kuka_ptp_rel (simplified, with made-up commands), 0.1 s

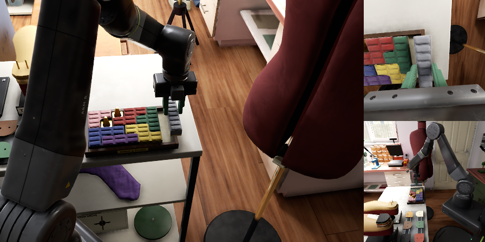R joints -17 43 88 0 49 -32, 554 84 83, 0 0 -100, 76 -65 0, 31. Torso joints 452. Base. Camera -17 -338 798, 57 38 -73, 62 -78 7

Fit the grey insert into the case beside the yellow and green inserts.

PTP_REL {A1 -0.65, A2 -0.17, A3 0.80, A4 -0.01, A5 -0.55, A6 0.16}
GRIP(30.8)
